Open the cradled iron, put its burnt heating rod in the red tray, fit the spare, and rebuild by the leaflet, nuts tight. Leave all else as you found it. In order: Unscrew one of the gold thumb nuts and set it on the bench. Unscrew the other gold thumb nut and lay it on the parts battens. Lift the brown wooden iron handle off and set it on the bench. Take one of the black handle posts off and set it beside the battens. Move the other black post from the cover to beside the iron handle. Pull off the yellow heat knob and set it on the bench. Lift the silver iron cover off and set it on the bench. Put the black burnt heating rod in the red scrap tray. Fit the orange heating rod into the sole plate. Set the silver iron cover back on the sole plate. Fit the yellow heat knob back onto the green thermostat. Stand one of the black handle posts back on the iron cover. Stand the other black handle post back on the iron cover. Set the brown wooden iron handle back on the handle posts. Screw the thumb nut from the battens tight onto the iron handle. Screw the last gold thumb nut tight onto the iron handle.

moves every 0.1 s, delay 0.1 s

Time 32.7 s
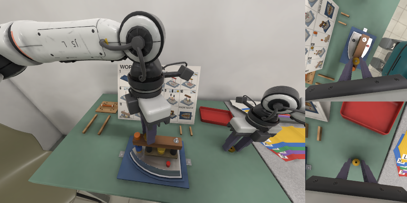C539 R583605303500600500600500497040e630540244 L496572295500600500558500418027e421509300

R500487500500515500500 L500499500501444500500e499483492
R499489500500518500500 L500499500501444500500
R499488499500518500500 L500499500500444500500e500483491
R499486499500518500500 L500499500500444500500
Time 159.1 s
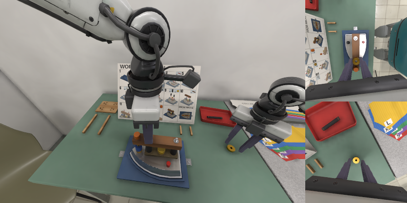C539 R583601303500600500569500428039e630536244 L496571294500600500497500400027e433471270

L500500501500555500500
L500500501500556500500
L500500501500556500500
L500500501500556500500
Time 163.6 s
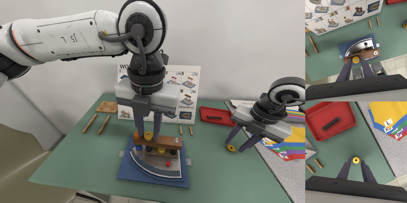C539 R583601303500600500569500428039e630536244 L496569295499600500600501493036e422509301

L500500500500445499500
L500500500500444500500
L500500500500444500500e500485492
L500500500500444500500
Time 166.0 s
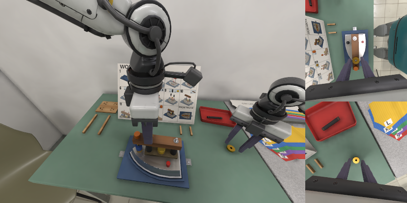C539 R583602303500600500569500428039e630536244 L496570295500600500501500400036e435469267

hold
hold
L500500500500500500464
hold
hold
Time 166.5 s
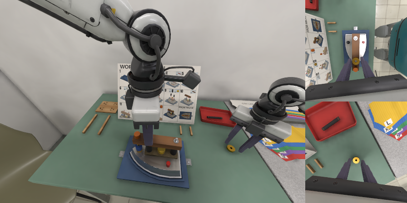C539 R583602303500600500569500428039e630536244 L496571295500600500501500400036e435469267

hold
hold
hold
hold
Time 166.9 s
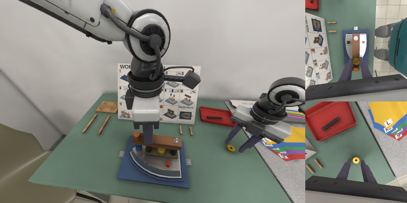C539 R583602303500600500569500428039e630536244 L496571295500600500501500400027e435469267

hold
hold
R500508500 L500500499500523500500
R500516500 L500500499500547500500
R500518500 L500501500499556500500
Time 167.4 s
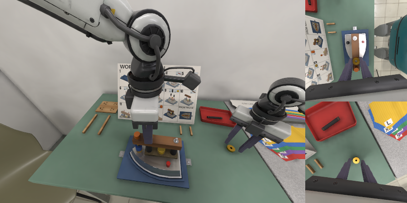C539 R583604303500600500569500428039e630537244 L496571295500600500478500402027e432472271

R500514499 L500501500499556500500
R500508500 L500500500499556500500
R500503500 L500500500499556500500e490517519
L500500500500555500500
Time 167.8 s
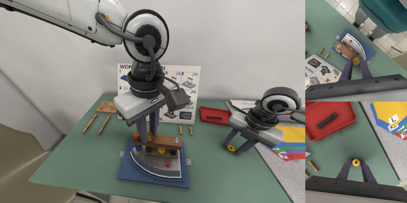C539 R583609303500600500569500428039e630538244 L496571294500600500413500451027e426479280

L500500500500555500500
L501500500500556500500
L501500500500556500500
L501501500500556500500e496517514
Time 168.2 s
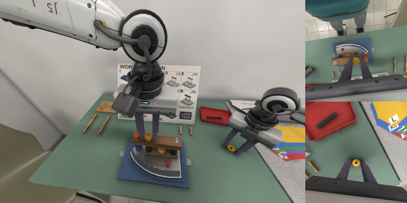C539 R583609303500600500569500428039e630538244 L496571294500600500405500532027e423488288

L501501500500556500500
L501501500500556500500
L501501500500556500500
L501501500500556500500e500516510
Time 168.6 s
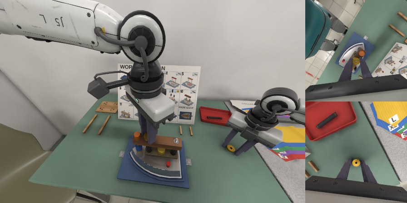C539 R583609303500600500569500428039e630538244 L496572295500600500460500592027e421496293

L501501500500556500500
L501501500500556500500
L501500500500556500500e502514508
L501500499500556500500
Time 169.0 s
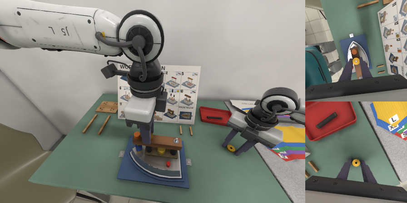C539 R583609303500600500569500428039e630538244 L496572295500600500542500591027e421502297

L501500499500556500500
L501500499500556500500e503514507
L501501499500556500500
L501501499500556501500
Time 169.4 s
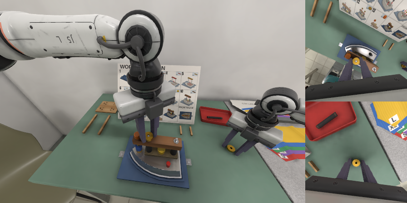C539 R583609303500600500569500428039e630538244 L496572295500600500595500530027e421509300

L501501499500556501500e503513506
L501501499500556500500
L500501499500556501500
L500501499500556501500e504510504
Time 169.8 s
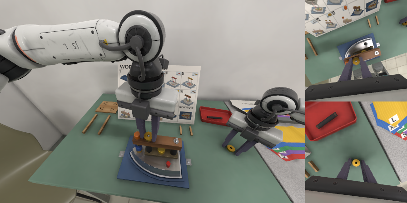C539 R583609303500600500569500428039e630538244 L496572295500600500586500449027e422515303

L500501499500556501500
L500501499500557501500
L500500499500553500500
L500500499500533500500
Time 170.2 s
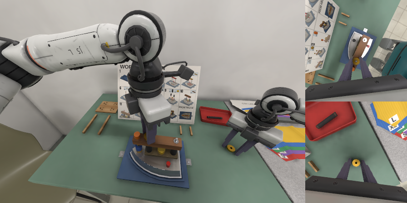C539 R583609303500600500569500428039e630538244 L496572295500600500521500402027e423520305

L500500500500513500500
hold
hold
R500500500500500500461 L500500500500501500513
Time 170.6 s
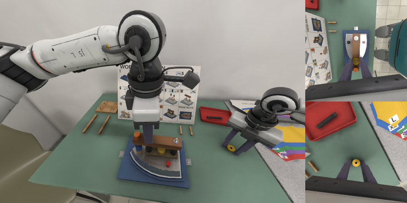C539 R583609303500600500569500428039e630538244 L496572295500600500502500400027e423521305

hold
hold
hold
hold
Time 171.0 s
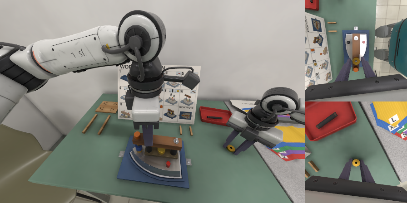C539 R583609303500600500569500428027e630538244 L496572295500600500502500400040e423521305

hold
R500499500500499500500 L500499500
R500491500500493500500 L500494500
R499481500500486500500 L499487500500499500500e500489497
R497469499500483500500e499487501 L492482502500492501500
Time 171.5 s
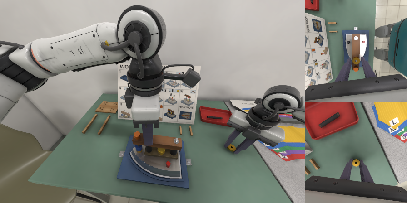C539 R583605303500600500576500435027e630537244 L496569295500600500502500400040e423519304

R494460498500482500500 L483481505500485500500
R489456497500482500500 L472486509500482500500
R484456496500483500500 L465494511500481500500
R479458494500483499500 L462499512500481500500
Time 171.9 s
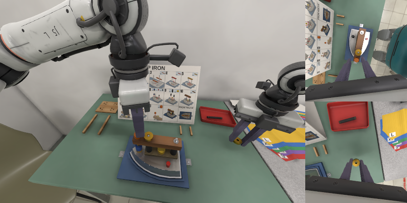C539 R579587301500600500591501458027e629531246 L485563298500600500527500404040e413516301

R474462492500482500500 L462500512500481500500
R468467491499482500500 L462500512500481501500
R464472490499483500500e485481521 L462500512500481501500e468503482
R461477489500483500500 L462500513500481500500e469503480
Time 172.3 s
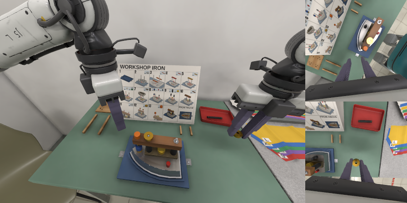C539 R565572298500600500599500483027e624523255 L468563303500600500553500415040e397519294

R458482487500483500500 L462500512500481500500
R456487487499483501500 L464500512500481501500
R456491487499483501500 L467500511500481501500
R455494487500482501500 L475500508500481500500e483497483
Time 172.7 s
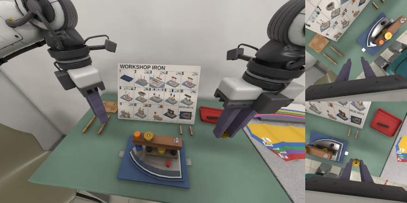C539 R547565292500600500600500509027e614517266 L453563309500600500575500434040e386521286

R455496487500482500500 L483500505500482500500e488493486
R455499487500483500500 L492499503500489501500e495494493
R458501488500483501500
R468504491500483501500 L500500500
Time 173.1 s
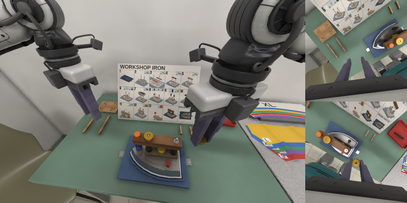C539 R528565286501600500593499535027e600513276 L448563310500600500585500448040e383519282

R479506494500484501500
R490505497500490501500e494500504 L500500500
hold
hold
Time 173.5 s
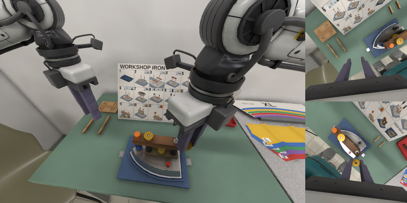C539 R522567285500600500587500550027e595513279 L448563310500600500585500448040e383519282

hold
hold
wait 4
R496500507
R492501514
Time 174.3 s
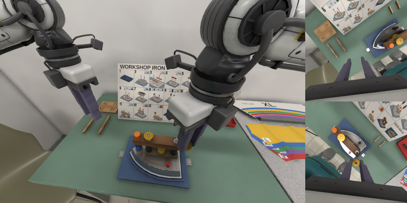C539 R521567286500600500587500549027e595513280 L448563310499600500585500448040e383519282

R490502517
R490502516
R494503509
R498504503
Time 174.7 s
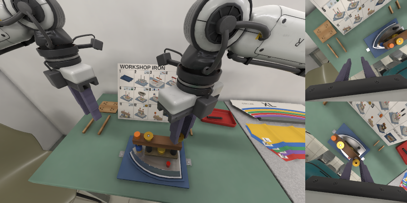C539 R518568292500600500587500549027e591514282 L448563310500600500585500448040e383519282

R500506500
R500507500
R500505500
hold
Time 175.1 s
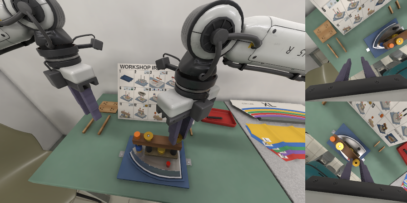C539 R518570292500600500587500549027e591516283 L448563310500600500585500448040e383519282

hold
R500500500
R500500500500496500500
R500500500500478500500
R500500500500459500500
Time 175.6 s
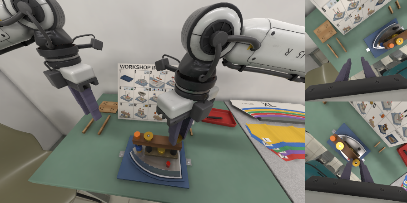C539 R518570292500600500579500561027e591517283 L448563310500600500585500448040e383519282

R500500500500450500500e497510504
R500500500500451499500
R500502500500469500500
R500505500500493500500
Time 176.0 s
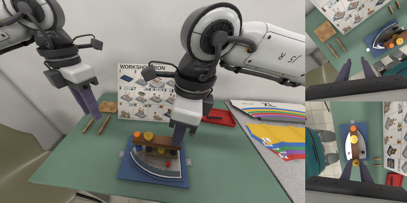C539 R518571292500600500528500596027e590521285 L448563310500600500585500448040e383519282

R500504500500521500500
R500501500500542500500e502489496
R500501500500552500500
R500501500500554500500
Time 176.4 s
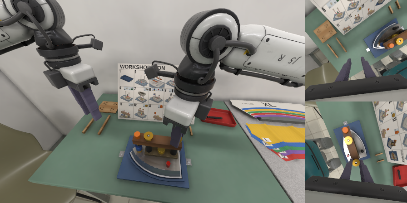C539 R518571292500600500571500570027e591518283 L448563310500600500585500448040e383519282

R500501500500554500500
R500501500500553500500e501487495
R500501500500553500500
R500501500500553500500
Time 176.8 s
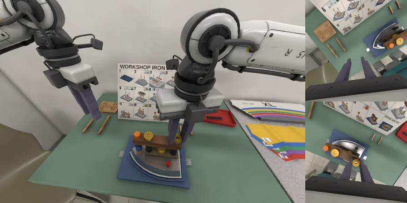C539 R518571292500600500600500498027e591513281 L448563310500600500585500448040e383519282

R500501500500554500500e501486494
R500501500500554500500
R500501500500553500500
R500501500500553500500
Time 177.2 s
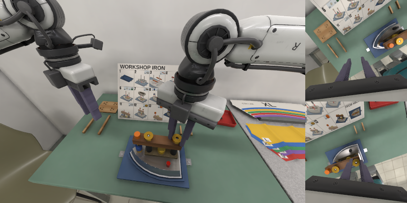C539 R518572292500600500568500427027e592507279 L448563310500600500585500448040e383519282

R500501500500554500500e499485493
R500501500500554500500
R500501500500553500500
R500501500500553500500e498484492
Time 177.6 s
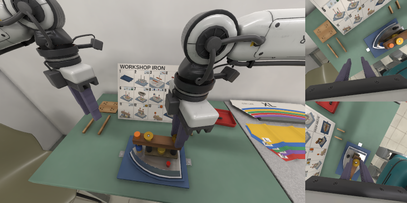C539 R518572292500600500495500400027e591501276 L448563310500600500585500448040e383519282

R500501500500553500500
R500501500500553500500
R500501500500553500500e496484490
R500501500500554500500
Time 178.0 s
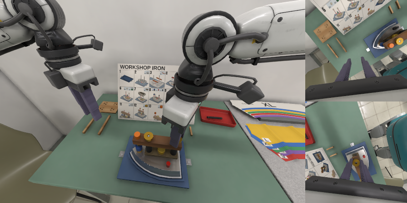C539 R518572292500600500425500434027e589494272 L448563310500600500585500448040e383519282

R500501500500554500500
R500501500500553500500
R500501500500553500500e492482488
R500501500500553500500
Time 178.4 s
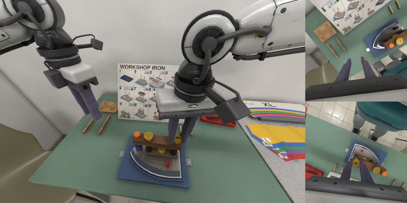C539 R518572292500600500400500508027e587487268 L448563310500600500585500448040e383519282

R500501500500553500500
R500501500500554500500
R500501500500554500500e487482485
R500501500500553500500
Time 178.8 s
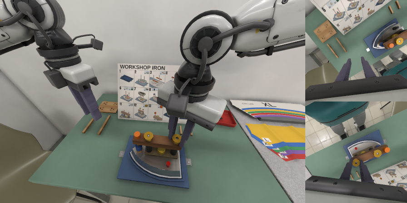C539 R518572292500600500437500578027e582480262 L448563310500600500585500448040e383519282

R500501500500553500500
R500501500500553500500
R500501500500553500500
R500501500500553500500
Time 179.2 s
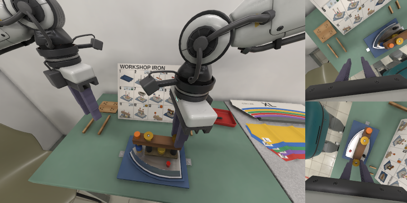C539 R518572292500600500511500599027e575473255 L448563310500600500585500448040e383519282

R500501499500553499500e460477470
R500501499499549499510e438474457
R500501500500531499509e451484468
hold
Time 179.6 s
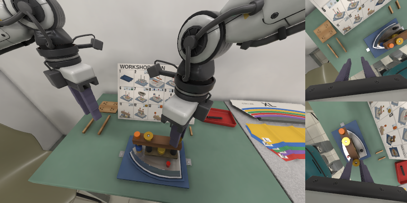C538 R518572292500600500570500571027e557464242 L448563310500600500585500448040e384519282

R500501500500501500500
hold
hold
hold
hold
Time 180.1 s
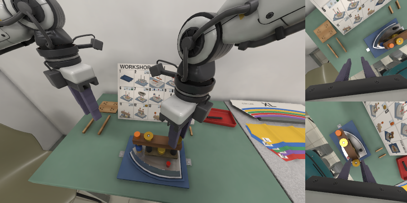C539 R518572292500600500571500570036e556464241 L448563310500600500585500448040e383519282

R500500500500477500500
R500500500500453500500
R500500500500445500500e535512523
R500500500500445500500e542519531
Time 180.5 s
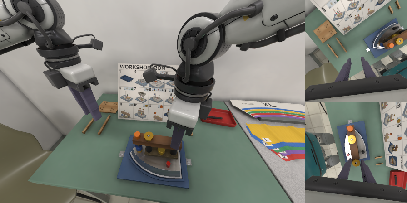C539 R518572292500600500524500597036e565467247 L448563310500600500585500448040e383519282

R500500501500444500500
R500500501501444500500
R500500500500445500500
R500500499500445500500
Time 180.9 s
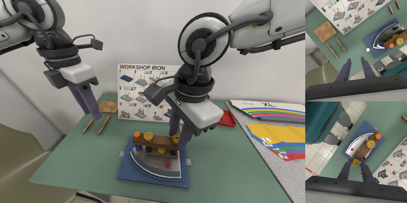C539 R518572292500600500444500583036e578475258 L448563310500600500585500448040e383519282

R500500500500445500500
R500500500500445500500
R500500500500444500500
R500500500500444500500
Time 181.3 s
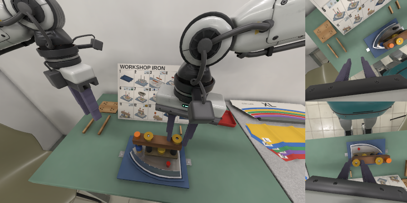C539 R518572292500600500401500514036e585484265 L448563310500600500585500448040e383519282

R500500500500445500500
R500500500500445500500e508517512
R500501500499444500500
R499501500499444500500
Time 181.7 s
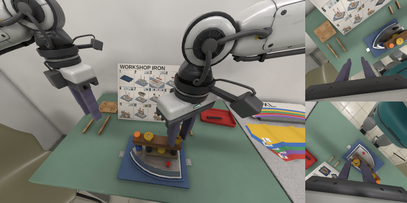C539 R518572292500600500424500436036e589492271 L448563310500600500585500448040e383520282

R500500500500444500500e505516509
R500500500500445500500
R500500499500445500500
R500500500500444500500e503515508
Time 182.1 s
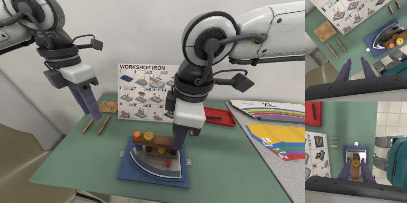C539 R518572292500600500496500400036e591499275 L448563310500600500585500448040e383519282

R500500500500444500500
R500501500500444500500
R500501500500444500500e501514507
R500500500500444500500e500508504
